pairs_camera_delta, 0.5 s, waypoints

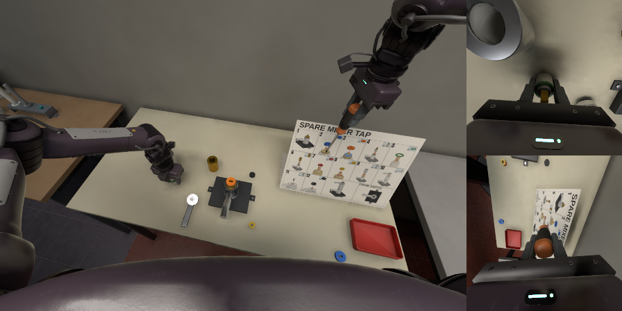R 321 -105 502, 0 57 82, -3 -82 57, 29. L -256 109 795, 0 57 82, 97 19 -13, 34. Base. Head 0 55. Camera 735, 0 -57 -82

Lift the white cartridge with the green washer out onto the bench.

R: position x=+0 y=+0 z=+0 rotation rx=+0.0 ry=+0.0 rz=+0.0 grip=-29 | L: position x=+0 y=-2 z=-3 rotation rx=+0.0 ry=+0.1 rz=-0.2 grip=+13 | base forward=+0 left=+0 turn_left=+0.0
